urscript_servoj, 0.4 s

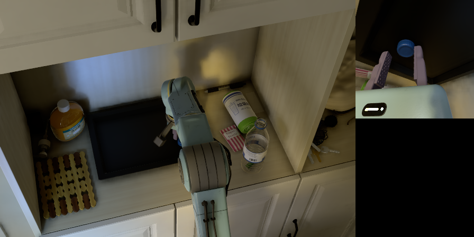R joints 1 33 -5 85 -17 73 10, 615 -32 29, 1 1 -100, 59 81 1, 43. Torso joints 539. Base. Camera -236 205 1265, 59 -16 -79, -26 -97 1
servoj([0.0088, 0.5689, -0.0810, 1.4868, -0.2955, 1.2730, 0.1714])
rq_move(104)
set_torso([0.539])
set_base([0.000, 0.000, 0.0000])

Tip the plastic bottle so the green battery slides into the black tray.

servoj([0.0347, 0.3010, -0.1349, 1.7488, -0.1076, 1.0443, 0.4135])
rq_move(29)
